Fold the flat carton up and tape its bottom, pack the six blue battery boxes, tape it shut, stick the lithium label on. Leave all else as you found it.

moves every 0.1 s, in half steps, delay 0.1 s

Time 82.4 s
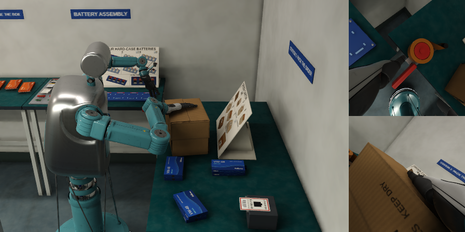C527 R509734702538590522579456542031t558602574i527643597m504654601e482712609 L466740796514539409488410459028t556396574i526360601m505347602e387691805

Rt503499501m501495505 L511546517482458542500
Rt502499501 L508530512487472527500
Rt500500501m501495506
Rt498500501
Rt495501501
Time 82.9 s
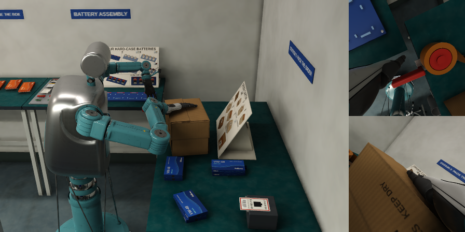C527 R509734703538590522579456542031t559603574i526643597m504654601e482712609 L468746799525535410515406468028t556396574i526360601m505347602e392697805

Rt495501502m501495505
Rm501494506 L502492501
Rm501495505 L500474500
Rt496501501i501496505m502494506 L500468500
Rt497500501 L502480501
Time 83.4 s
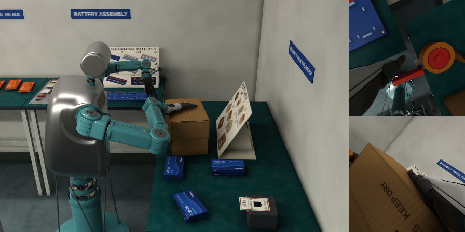C527 R509734703538590522579456542030t557604574i526643597m504654601e482712609 L468741799525535410514406468028t556396574i526360601m505347602e392696805

hold
Rt497500501i501496504
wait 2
Rt499500501i501496505 Lt501501500i500502501m500503503
Lt504503502i498525512m500519513
Lt506505503i497547510m500545518
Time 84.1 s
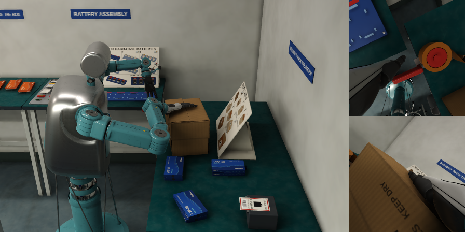C527 R509734703538590522579456542030t554604574i527644597m504654601e482712609 L468741799525535410514406468027t556396574i526362603m505348603e392696805

Rt498500501i501496504 Lt507505503i497554499m500556509
Lt506506504i499534492m500546499
Rt499500501i501497503m502494507 Li500514494m500525494
Rt498500501i501496503 Li500504497m500510496
Rt499500501i501496504 Lm500506497
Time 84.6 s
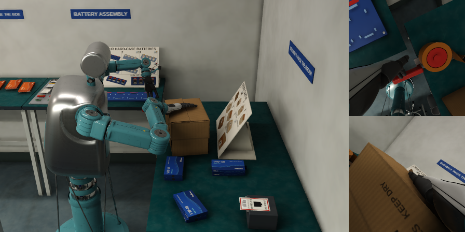C527 R509734703538590522579456542029t554604574i527644597m504654601e482712609 L468741799525535410514406468000t564404580i523418606m505412614e392696805

Rt500500501 L500506500
Ri500495505 L500540494
Ri500496504 L499580485500498500500
Rt500499501 L498598476
Ri500495505 L498592471500498500500e503514499
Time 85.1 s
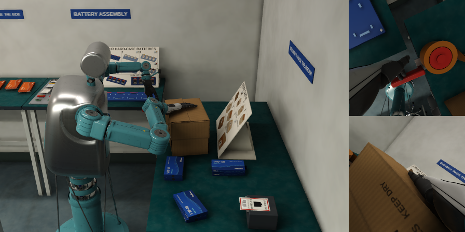C527 R509734702538590522579456542029t554604574i527643597m505654602e482712609 L468752797526535410515406468000t564404580i523419605m505416611e392699805

L499564459
Rt501499501 L498532448
Rt500500501i500495506 L497512445
L498504450
Rt501499501 L499502468
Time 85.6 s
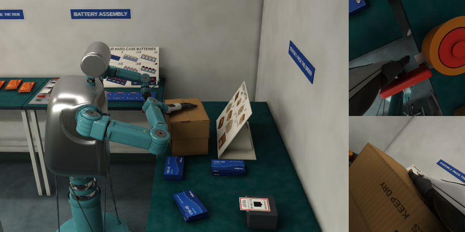C527 R509734702538590522579456542029t555604574i527643597m505654602e482712609 L467763784526535410514406468000t564404580i523419605m505416611e390698805

Ri500496505
L502500501
Ri499496504 Li500507498m500507497
Li500513493m500514492
Rt502499500 Li500513493m500514492
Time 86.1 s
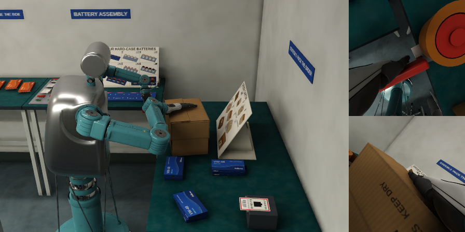C527 R509734702538590522579456542029t555604574i527643597m505653602e482712609 L467763782526535410515406468000t564404580i523423603m505420610e390697805

Rm501494506 Li500511492m500512491
Rt501499500 L502502501i499510491m500511490
Rt500499501m501493506 Li500504496m500510489
Li500498502m500508489
Rt502499501 Li500501499m500501498
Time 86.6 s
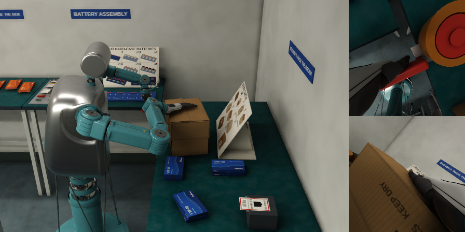C527 R509734703538590522579456542029t554604574i527643597m504653602e482712609 L467763782526535410515406468000t564404580i523437593m505440592e390698805

Lt499499500m500502498
Rm501494506 Lt497498499m500502497
Rt501499501 Lt496498499i500504496
Rm501495506 Lt498499499i500505495m501503495
Rt500499501i500497504 Lt497499500i500504494m501503495
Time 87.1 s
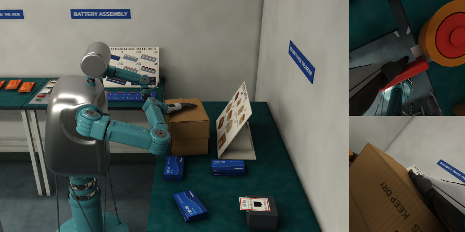C527 R509734703538590522579456542029t555604574i527643597m504653601e482712609 L467763782526535410514406468000t561402579i522441590m505443587e390698805

Rt500499501m501494507 Lt496498499i500504495m500503495
Rt500499501m501493508 Lt495498499i500503495m500502495
L500502500t498499500i500503495m500502495
Rt499500501i499496504 Lt502501501i500503495m500502495
Rt498500501 Lt506503502i500503495m500502495
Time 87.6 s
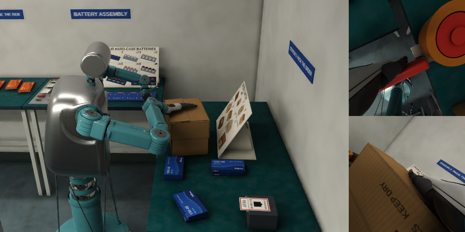C527 R509734702538590522579456542030t554604574i527643597m504653602e482712609 L467763782526535410514406468000t559401578i522446585m505447580e390698805

Rt497501502 L499502502t505503501m500501495
Ri500497503m501493507 Li500503495m500501495
Rt496501501 L500502500m500501495
Rt497500501 Li500502495m500501495
Ri500497503 Li500502495m500501495
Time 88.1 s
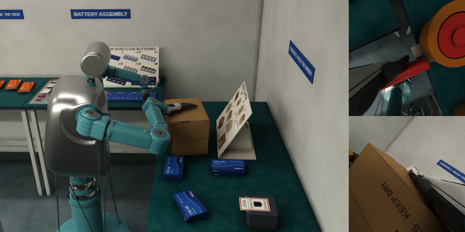C527 R509734703538590522579456542028t552605575i526643597m504653602e482712609 L467764782527535410515406468000t564404579i522449582m505449575e389697805

Rt500499501 Li500502495m500501495
Rt500499501i501497503 Li500502495m500501495
Rt499500501 Li500502495
Rt498500501 L503492499i500502495m500501495
L501474498
L501454498i500502495
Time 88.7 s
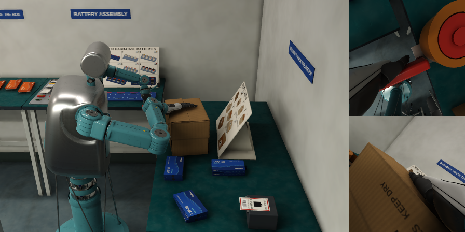C527 R509734703538590522579456542028t551605575i527643597m504653602e482712609 L467763782527535410515406468000t564404578i522451580m505451573e389696805

Rt500499500m502493507 L502436501m500500495
L502424501i500502495m500500495
L502414501m500500495
L502410501i500502495m500500495
Rt503499501 L501402503m500500495
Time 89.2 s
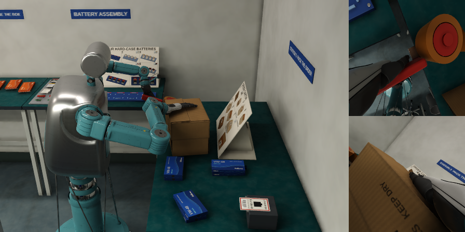C527 R509734703538590522579456542029t551605574i527643597m505653602e482712609 L467746782526535410516406468000t564404578i522452579m505454572e387691805

L507404503505508491500m500499494
Rt503499501i500497504 L518418505512522479500i500502495m500499494
Rt501499501 L528436504517534466500m500499494
Rt500500501 L535446505521542461500
L536450505525546458500i500501494m500499494
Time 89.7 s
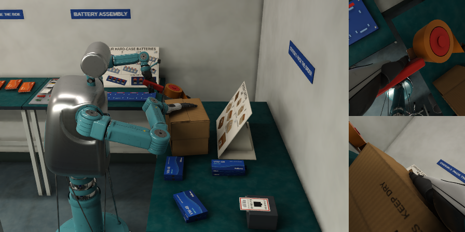C527 R509734702538590522579456542029t552605574i527643597m505653602e482712609 L470723782516540410495409459000t562403578i522454578m505456570e390692806

Rt499500501i500497503 L538452506526546459500
L538452506526544459500
L537450503528544459500i501501494e536508496
Ri500497503 L535448503530544460500
Rm501494507 L535448503530544460500
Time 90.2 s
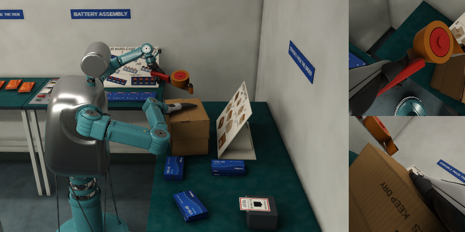C527 R509734703538590522579456542028t551605574i527643597m505653602e482712609 L479711784496559419447430452000t562403578i522455578m505456570e402696805

L535448503532542461500i500501494m500499494
L535448503534542462500
Rm501493508 L535446503536542462500
Rm501493507 L535446503536540462500
Rm501494507 L534446500537538465500m501499494
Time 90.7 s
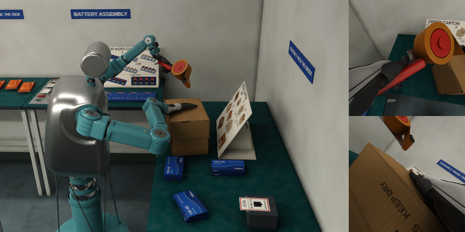C527 R509734703538590522579456542029t551605574i527643597m504654602e482712609 L487698786492583444413467464000t562403579i522455578m505457569e413695802

Rm501493507 L534446500539538466500
Rm501494507 L534446500541538466500i500501494
Rm501495506 L534444500543536467500m500498493
Rm501494506 L534446500544534470500
Ri500497504m501494507 L534446500546532470500i501501493
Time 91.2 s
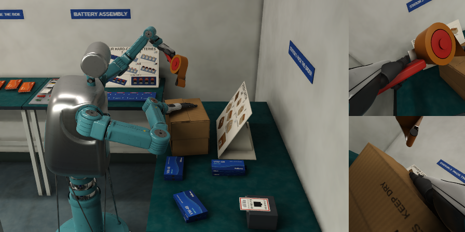C527 R509734703538590522579456542029t551605574i527643597m504654602e482712609 L496686787503597477401501488000t563404579i521456578m505457569e420691800

Rm501494506 L534446500547530473500m500498493
Rm501495505 L534444500547530473500
Rm501493507 L534448485543526476500
Ri500498502m501494506 L532454455532516484500
Rm501494505 L529458423523508491500
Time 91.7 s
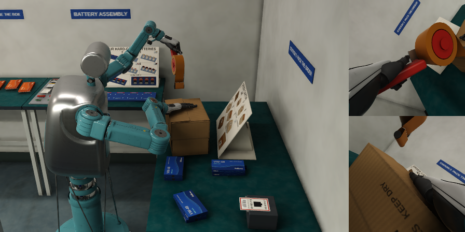C527 R509733703539590522579456542028t551605574i527643598m504653603e482712609 L506671787527594520405523523000t565404579i522457578m504458569e429685795

Rm501495504 L527462401514504497500
Ri500498502m501495504 L525464390508502501500e556462455
Rm501495504e502494501 L524466385506500502500
Rm501496503 L524466385506498500500
Rm501497502 L524466385506500500500
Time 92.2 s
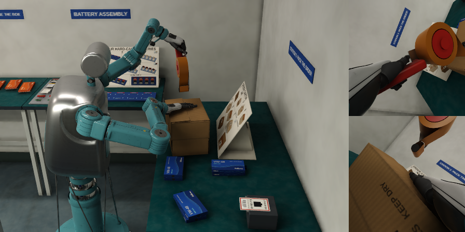C527 R509733703539590522579456542028t551605574i526643597m504653603e482711609 L513662760529590532406520529000t565404579i522457578m504458569e444675782

Rm501498500 L524472387506500500500
Rm502499499 L522482386508500501500
Ri500498502m502499499 L519492383510500502500
Rm501497500e499502502 L516498380513502501500e527454423
Rm501496502e500502500 L514504379513502501500e520454420
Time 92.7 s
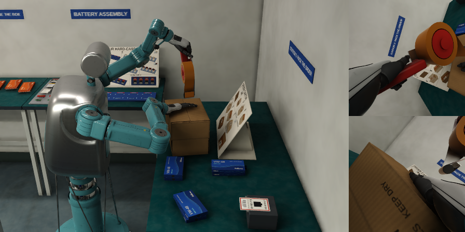C527 R509734703538590521580457542029t551605574i527645595m505655599e482711609 L518657730528586542406516530000t565404579i522457578m504458569e455664761

Rm501497502 L513506381510500502500e520458409
Ri501496505m500497503 L513508381510500502500e510454407
L513506387511500500500e495446411
Rm500497504 L510504412509502499500e489454427
Ri501495506m500497505 L507502449e494474455
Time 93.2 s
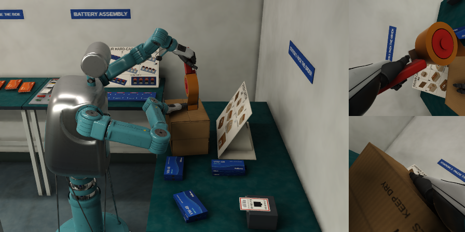C527 R509734703537590521580457542029t550605574i527645595m505654598e482712609 L522659699527580554406510532000t565404579i522457578m505458569e456652738

L503500482
Rm499497505 L501498498
Rm499496505
Ri501496505m499496505
Rm499496506
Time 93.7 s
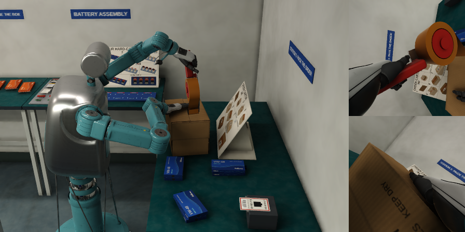C527 R509734703538590522580457542029t550605574i527644596m505654600e482712609 L522659695527579555406510533000t565404579i522457578m505458569e456651736

Ri501496504
Ri501495505
Rm499495506 L501500496497500501500
L504514467506502507500
Ri501495505 L507530432514504509500e496490426
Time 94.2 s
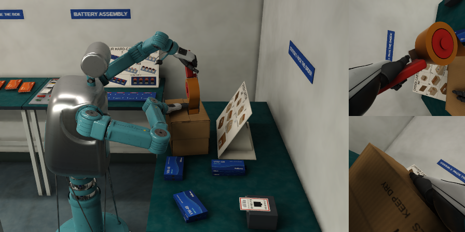C527 R509734703538590522579456542029t550605574i527644596m504654601e482712609 L522659695527579555406509533000t565404579i522457578m505458569e456651733

Ri501495505 L507546426516504508500e492488426
L505552446513504505500e496498449
L502562473509502504500e507512475
L502566488507502503500
L501548509504502501500
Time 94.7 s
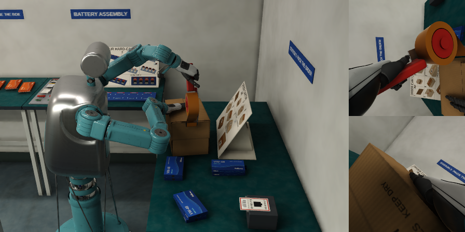C527 R509734703538590522579456542028t550605574i527643597m504654601e482711609 L523673681524572566407498536000t565404579i522457578m505458569e457652721

L498524527500500500500
L497508542
L496502545497500501500
L494500549
Rt500499500i500495506 L496500550
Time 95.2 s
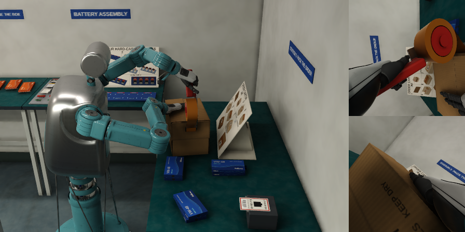C527 R509734703538590522579456542028t550605574i527643597m504654601e482711609 L522678689524571566407497537000t564404578i522456577m505457570e458653732

L499500536
Li500501494m500499492
Rt503499501
hold
Rt504499501i500495505 L501498509i500501494
Rt501499501 L501490509
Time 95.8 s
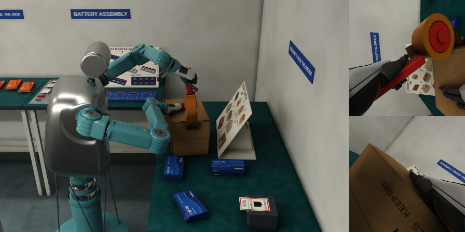C527 R509734702538590522579456542029t551605574i527644597m504654601e482711609 L522678694524572565407498537000t565402576i522457576m505457570e458654737

Rt499500501m499495505 L501476509
L502462507504500501500
L501458509502500501500
Rm499494506 L499464515497500501500
Ri501495505 L499480525492500499500e488486525
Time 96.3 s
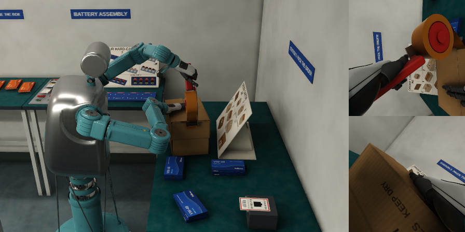C527 R509734703538590522579456542028t551605574i526644597m504654601e482711609 L522671694524574563407499536000t564402576i522457576m505457570e456651737

L499498536487500499500i500501494e493496540
Rm500494506 L498508540487500499500
L497514542485502499500
Rt500499501 L497516542485502499500
Ri501495506m500493507 L497518542487500499500
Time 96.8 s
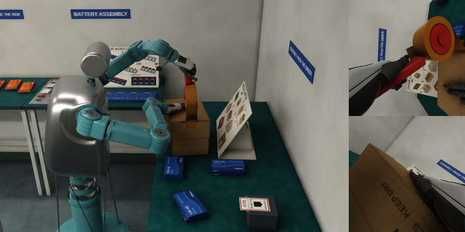C527 R509734703538590522579456542028t550605574i527643597m504653601e482711609 L521671702525581554407505536000t564403577i522458576m505458569e455652747

L498520538487500499500
Rm500493508 L497522537485500499500i501500493
Rm500494507 L497522537485500499500
Ri501495505m500493508 L498522538487500499500
Rt500500499 L499524536487500499500
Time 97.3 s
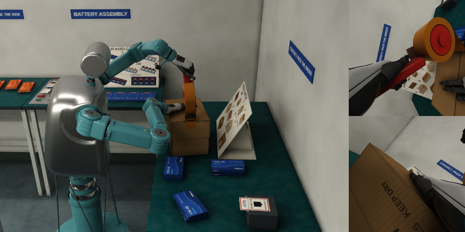C527 R509734703538590522579456542029t550605575i527644597m504654601e482712609 L520677712527587540407512535000t564403578i522458576m505458569e452660764

L497524535487500499500
Rt501500499 L497524537487500499500
Rt502500500 L498524538487500499500
Rt504499500 L498524538487500499500e475520542
Rt502500500 L497522535487500499500
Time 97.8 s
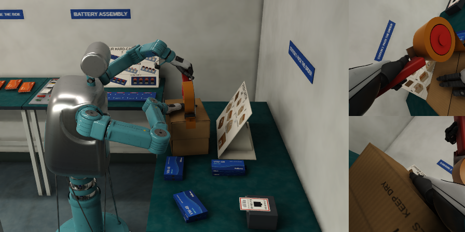C527 R509734703538590522579456542029t551605574i527644597m504654601e482711609 L519683721528592528407518533000t564403577i522458576m505458569e447667776

L497522537490500498500
L498522538490500498500
Rt499500500 L498524538494500500500
Rt498500500 L499518532496500500500
L500510517
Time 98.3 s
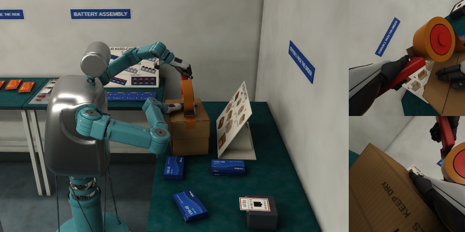C527 R509734703539590522579456542029t552605574i527644597m504654601e482711609 L518688730529594517408522531000t564403577i522458576m505458569e440673785

hold
Rt501500501i500494506m500492508
Rt503499500
Rt501500500
Rt499500500
R490506492493496508500t499500500 L501504503503500499500
R468484482489490513500 L502506505
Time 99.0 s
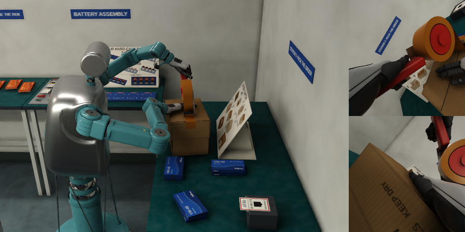C527 R509734702538590522579456543029t552605574i527643597m504653602e482711609 L518689731529594516407523530000t564403577i522458576m505458569e440674786

R443472470488480515500t500500501 L501506509502500501500
R418478462491468514500t501500500i500497504m500494506 L499506508502500501500
R412490456492462510500t502500500i500501499m500496504e498484437 L498506510503500499500
R416494451493460508500t504499500i500504496 L499506515503500499500
R441496437493464508500i500505495 L499506521502500501500
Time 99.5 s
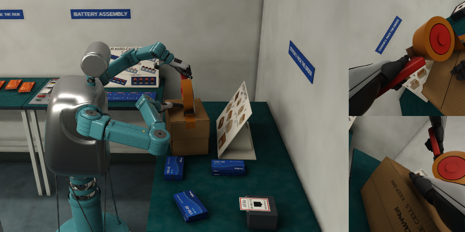C527 R491729693526594522569466564024t553605574i527639602m504648608e482707596 L518690734529595514408524530000t564403577i522458576m505458569e438675788

R478496417495468507500m500499502 L499504521502500501500
R508498400496472505500m500500501 L498506527501500498500
R522498393494474504500i500500499m500500501 L496514539496500499500
R536498405497478503500m500500499e431464388 L495520552494500500500
R556500431499486502500m500501499 L495520558494500500500
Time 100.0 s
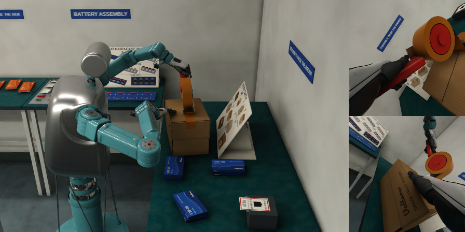C527 R488728670516596524550471581028t556604574i527643597m504649607e468701564 L517692741529595510408526529000t564403577i522458576m505458569e431679793

R576504458502492501500m500502497 L495522558494500498500e455516528
R586508477504498500500m499503496 L496522556492500499500
R573518489505500498500m499503496 L494522555492500499500
R539536498505500498500 L494520555494500500500
R513540501505502498500m499503496 L494522555494500500500
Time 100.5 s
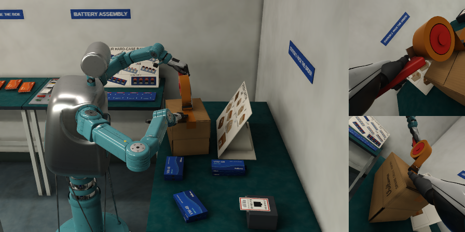C527 R505730662516594529545467583029t556604574i527644596m505651605e464701560 L515698756530595500408529526000t564403577i522458576m505458569e420684800

R502530501m499501498 L496522554492500499500
Ri500499502m499500499 L496524554492500499500
R500514500i500499502m498499500 L496526554492500499500
Rm498498500 L496526554492500499500
Ri499497504m498499499 L496526556492500499500
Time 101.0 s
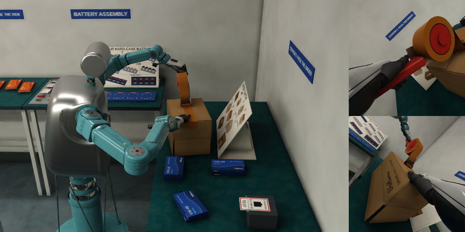C527 R506733662519593533545462581032t556604574i527646594m505656599e463703559 L514703768531595491408532523000t564403577i522458576m505458569e413687802

Rt499500500i499496505m498499498 L496526554492500499500
L496526554492500499500
Ri500495506m499497502 L496526554492500499500
Rt499501500i500494507m500497503 L496528554492500499500
Rm500497504 L495526552493500497500
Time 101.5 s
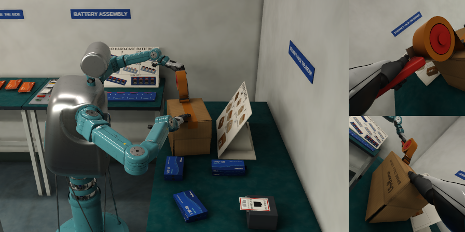C527 R506733662518593532545463581033t555604574i527646593m503656596e463703559 L513709782532593480409536519000t564403577i522458576m505458569e406690804

Ri499493507m500497504 L496522550492500499500
Rt500500501i499493508m500496505 L497516548492500499500
Rt501499500m501496505 L498512544494500500500
Rm501496506 L499510532496500499500
Rt497501500i499493508m501496506 L501512509496500499500
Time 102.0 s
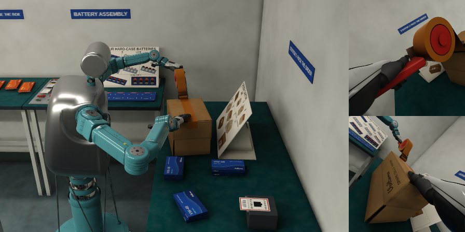C527 R506733663518593533545463581032t557604574i527645595m504655598e463703559 L511714796533589470409539515000t564403578i522458576m505458569e404693804

Rt493503500i499492508m501496506 L504512491496500499500i500500493
Rt496502500i499492508m501496506 L505514482496500500500
Rt500500501i499492508m501495506 L506520483e500498500
Rt504498500m501495506 L506530485
Rt504498500i499492508m501495506 L502532494502500501500
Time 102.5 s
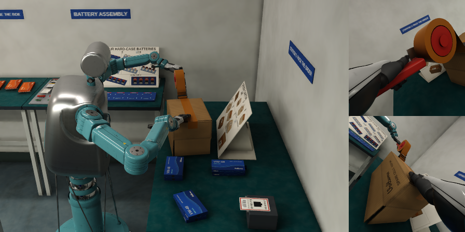C527 R506733663519593533545462581029t553605574i526644596m504654600e463703559 L511718796534588466410541513000t564404578i521459575m505458569e404694804

Rt502499500i500492509 L500534517
Rm501495507 L497526542
L493512557508500501500
Ri499492508m501494507 L494482562506498500500i501499492m501498493
Ri499492508m501492508 L493460568508498501500
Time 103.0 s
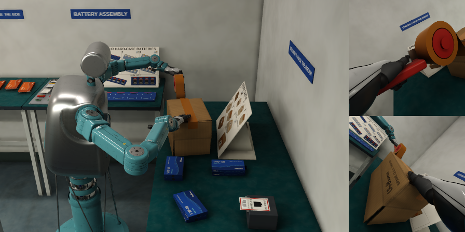C527 R506732662519592534545461581030t556604574i527643597m504654601e462703559 L510723804534588468409540514000t565404579i521460576m504459568e406695804

Rm501492509 L494442573508500501500
Rm501494506 L494438573508500501500i501499492
Ri499493507m501496505 L493450557506500502500
Rm501495506 L498474529
Rm501495506
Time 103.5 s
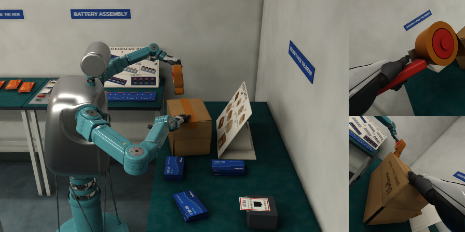C527 R506732662519592534545461581029t556604574i527642598m505653603e463703559 L508711822533591475409538517000t565404579i521460575m505459568e414691802

Ri499494506m501496504 L502498501
hold
L500498500
R499514497 L499500497495498502500
R508484486486498508500i499495505m500496503 L488508487477490515500
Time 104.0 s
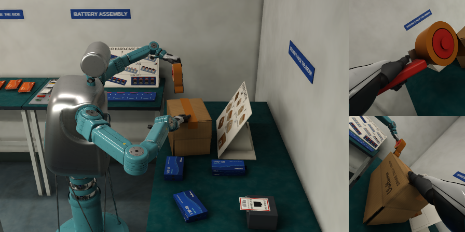C527 R506732662519592534545461581029t556604574i527642598m505653603e462703558 L508711822533591475409538517000t565404579i521460575m505459568e414691802

R517450472481494510500m500496503 L474520473460482527500
R523436455474488512500m499497501 L464526465450476537500
R521438444470482512500i500503497m499502497 L460526464449474538500
R520446435470478512500i501505495m499504496 L462526466449472538500e466496506
R521452433470476512500i501505495m500505494 L462528464451470539500
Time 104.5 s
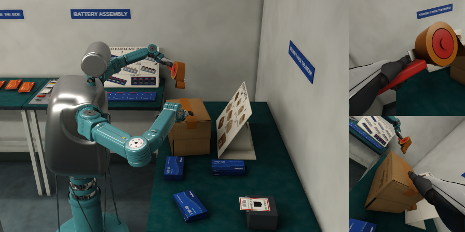C527 R511719649508599515536483592027t556604575i526640600m504650606e465692560 L499717812514583446401509487000t565404579i521460575m505459568e406691804

R523454434470478512500m500503496 L462526464455470541500
R521456439472478511500 L462528464457470541500
R513472460482486508500 L462528464458468542500
R505490482 L460528464460466543500
R501500496496500500500 L460526464462466543500
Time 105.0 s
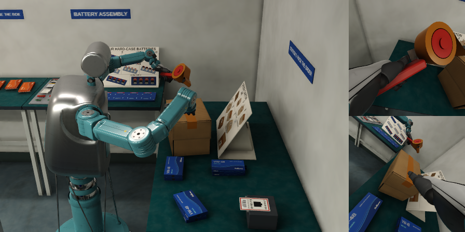C527 R515710637499600498523502597029t556604574i527643597m504653602e469686564 L490724803506564423412467466000t564404578i521460575m505459568e399691805

R500500500 L460528464466464545500
L462526464468464544500
L460526465470464544500
L460526464473462543500
L460526464475462544500
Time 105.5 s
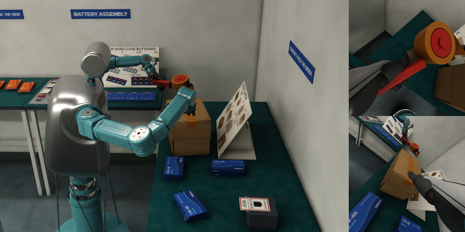C527 R515710637499600496523504597029t556604574i527643597m504653602e469686564 L479731792514541410454422458000t563403578i521460575m505459568e389690805

L459524463477460545500
L459524463480460546500
L460526464483460545500
L464528465484464543500
L477540476489476528500
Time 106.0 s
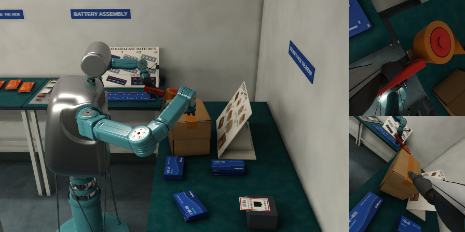C527 R515710637499600496523504597029t556604574i527643597m504653602e469686564 L469738782531534411506406467000t563403578i521460575m505459568e383689805

L490556492
L498566499
L500568500
L500562500
L498558499
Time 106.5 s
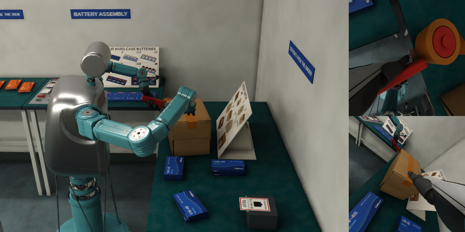C527 R515710637499600496523504597029t556604574i527643597m504653602e469686564 L468752781533533411511405469000t565404578i521461575m505459568e385691805

L500552500i501499492
L502544501503500503500
L502528501i501499492
hold
Li501498492
